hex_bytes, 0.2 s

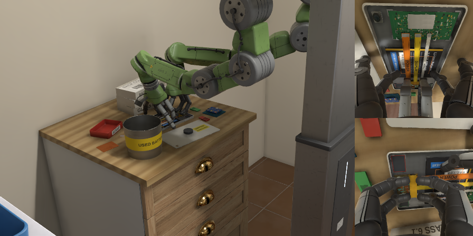R -47 729 1630, -7 100 -5, -76 -8 -64, 9, tips 18 -14 130, 18 11 130, -18 14 130, -18 -14 131. L -99 715 1581, 20 96 19, -64 -2 77, 126, tips 19 90 138, 18 -90 139, -18 -36 147, -18 45 148. Base. Camera 1628, -2 41 91, 100 6 0

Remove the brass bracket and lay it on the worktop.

800800800800800800FFF8008557C68007837A68007647A58008927A1800800800800800800000800800800800800800800800800800800800800800800
